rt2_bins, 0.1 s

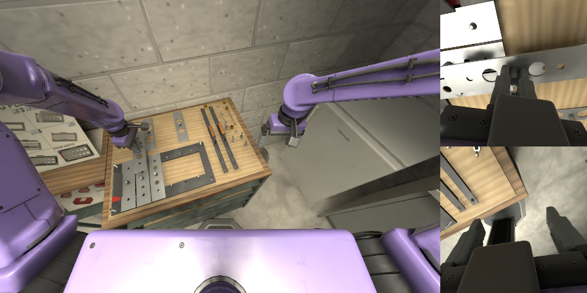R 407 -195 197, 0 0 -100, 0 -100 0, 94. L 456 362 81, 0 0 -100, 100 -3 0, 14. Base. Head 0 58. Camera 120 0 630, 53 0 -85, 0 -100 0

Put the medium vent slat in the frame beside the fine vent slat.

0 128 128 128 128 128 128 0 118 111 128 128 128 128 254 128 128 128 128 128
